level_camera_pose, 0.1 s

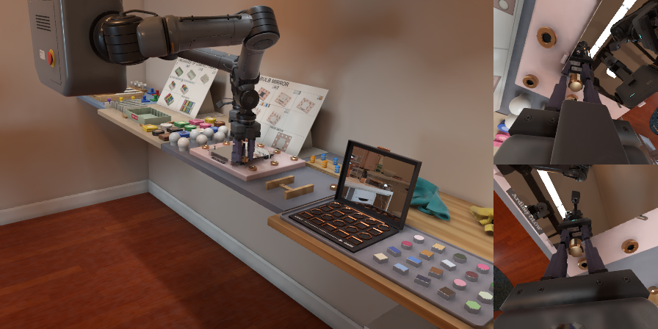R 14 485 1451, 0 100 0, 92 0 40, 35. L -7 485 1665, 0 100 0, -50 0 -87, 35. Base. Camera 543, 2 33 94, 100 -5 0
R504621613500600500592500540035 L498621666500600500450500413035 B500500500

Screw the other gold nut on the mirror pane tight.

R504621613500600500569500572019 L498621666500600500484500401019
